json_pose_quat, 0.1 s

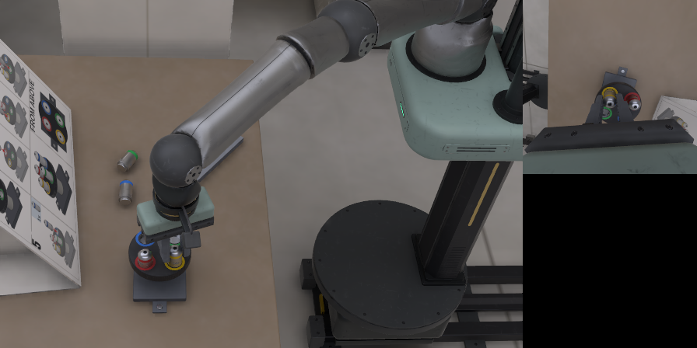R 590 476 107, -1 0 -100, 94 34 -1, 23. Camera 614 1301 1273, -11 -64 -76, -99 7 9
{"arm": {"position": [0.590, 0.476, 0.107], "rotation": [0.003, -0.576, -0.817, 0.002], "gripper": 0.023}}

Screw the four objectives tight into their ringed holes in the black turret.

{"arm": {"position": [0.591, 0.476, 0.107], "rotation": [0.003, -0.765, -0.644, 0.001], "gripper": 0.017}}
